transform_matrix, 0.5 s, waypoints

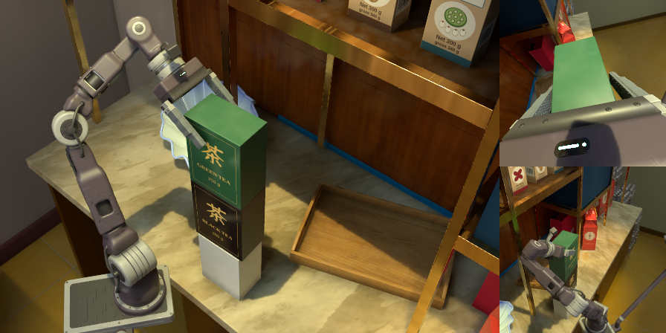R 336 105 1404, 52 -60 -60, -75 -66 0, 110. Camera 220 -815 2263, 13 67 -73, 98 -20 0
matrix: 0.395 -0.755 0.524 0.336 -0.454 -0.656 -0.603 0.105 0.799 0.000 -0.602 1.404; gripper: 0.110

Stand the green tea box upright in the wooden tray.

matrix: 0.391 -0.761 0.518 0.353 -0.454 -0.648 -0.611 0.086 0.801 0.004 -0.599 1.406
